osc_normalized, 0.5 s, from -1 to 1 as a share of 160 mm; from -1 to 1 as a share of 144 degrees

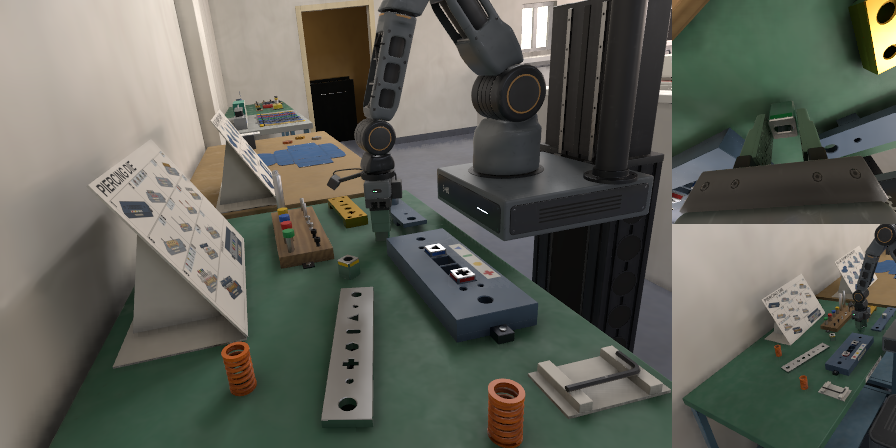R 359 14 37, 0 0 -100, -34 -94 0, 32. Base. Camera 592 870 371, -14 -93 -34, -98 19 -11

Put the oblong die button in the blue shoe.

[0.001, 0.006, 0.078, 0.001, 0.000, 0.000, 0.97, 0.000, 0.000, 0.000]
